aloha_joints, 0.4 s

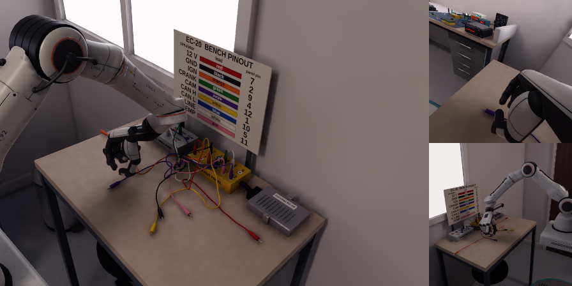R joints -6 45 90 -115 -79 98, 549 195 44, -31 -1 -95, -3 100 0, 4, tips 24 48 154, 25 86 157, 9 61 105, -14 57 94, -30 55 84. Torso joints 582. Base. Camera 57 -570 778, 65 51 -57, 65 -76 6
[-0.107, 0.777, 1.575, -2.009, -1.381, 1.717, 0.03, 0.024, 0.048, 0.154, 0.025, 0.086, 0.157, 0.009, 0.061, 0.105, -0.014, 0.057, 0.094, -0.030, 0.055, 0.084, 0.582, 0.000, 0.000, 0.000]

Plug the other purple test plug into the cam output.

[-0.110, 0.822, 1.606, -2.012, -1.314, 1.635, 0.03, 0.024, 0.048, 0.154, 0.025, 0.086, 0.156, 0.009, 0.061, 0.105, -0.014, 0.057, 0.093, -0.030, 0.055, 0.085, 0.582, 0.000, 0.000, 0.000]
